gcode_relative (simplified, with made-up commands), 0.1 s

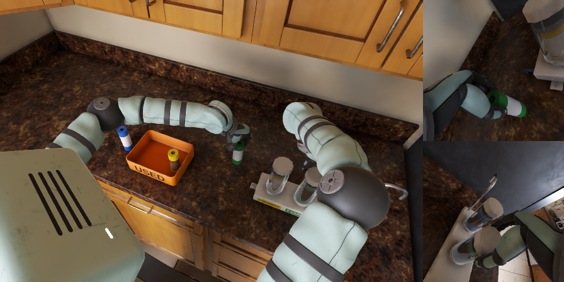R 551 -308 172, 0 0 -100, -28 -96 0, 63, tips 13 2 105, 18 78 105, 4 77 106. L 595 -56 121, -1 0 -100, -89 46 1, 27, tips 13 -19 104, 18 -58 105, 3 -59 105. Base. Camera 78 -210 777, 57 29 -77, 46 -89 1

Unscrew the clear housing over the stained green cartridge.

T1 G91 G1 X0.0 Y0.0 Z0.0 A0.0 B0.0 C0.0 S63.0
T2 G91 G1 X-3.2 Y-9.0 Z-4.1 A-0.2 B0.0 C-0.6 S12.1
